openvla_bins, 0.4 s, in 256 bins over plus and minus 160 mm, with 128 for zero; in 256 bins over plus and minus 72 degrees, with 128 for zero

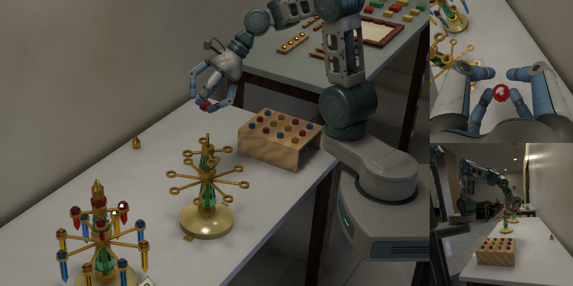R -38 -119 1838, -59 80 11, 9 -7 99, 44, tips 0 -28 155, 25 0 154, 0 35 157, -35 0 157. Base. Camera 1142, 2 -85 -53

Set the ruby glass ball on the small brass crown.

131 145 57 128 111 118 46 128 128 128 128 128 128 128 128 128 128 128 128 128 128 128
